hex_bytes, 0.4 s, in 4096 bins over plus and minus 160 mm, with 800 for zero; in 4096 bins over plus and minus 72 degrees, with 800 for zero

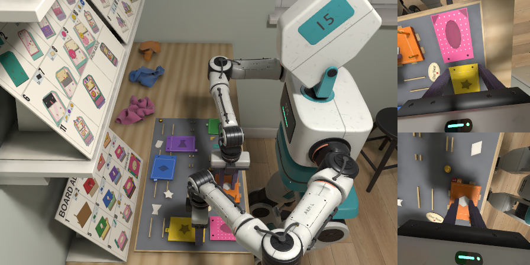R 112 1029 747, 0 100 0, 100 0 -2, 30. L 11 1035 575, -1 100 0, -5 0 -100, 87. Base. Camera 1863, 0 71 70, 100 -1 0

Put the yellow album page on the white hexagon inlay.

7FC80280680980D7FFA59800800800800800800676800800800
